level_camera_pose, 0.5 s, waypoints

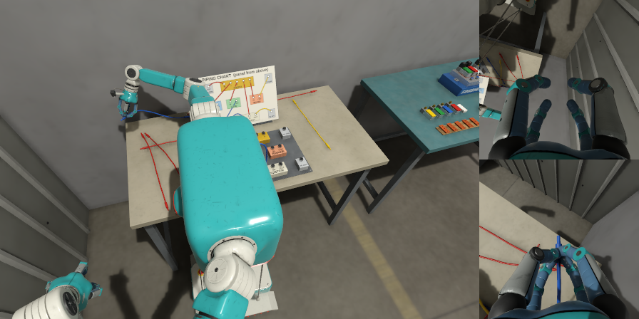R -556 893 974, -36 82 -45, -19 41 89, 1, tips 0 -3 120, 6 0 123, 0 12 121, -12 0 121. L -375 679 153, -31 85 42, -19 37 -91, 40, tips 0 26 123, 26 0 123, 0 -27 123, -27 0 123. Base. Camera 1075, 1 79 62, 100 -1 0
R361723494464582455481541589001t500500500i500500500m500500500r500500500 L406670288469585542481537409040t500500500i500500500m500500500r500500500 B500500500

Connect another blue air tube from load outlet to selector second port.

R365718472497589455435532569000t500515489i472500478m500477484r523500484 L402674296468585542480538410039m500501500
